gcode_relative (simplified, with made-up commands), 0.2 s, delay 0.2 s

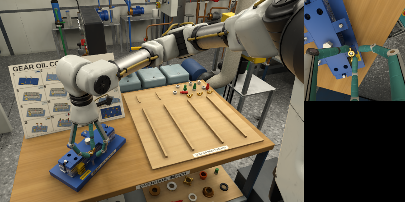R 491 -254 944, 1 0 -100, -30 96 0, 24, tips 0 -19 199, 15 9 199, -15 10 199. Base. Camera 244 213 1483, 9 -82 -56, -99 -12 1

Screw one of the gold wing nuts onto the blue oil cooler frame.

G91 G1 X3.1 Y2.2 Z0.2 A0.0 B0.1 C-24.2 S22.6
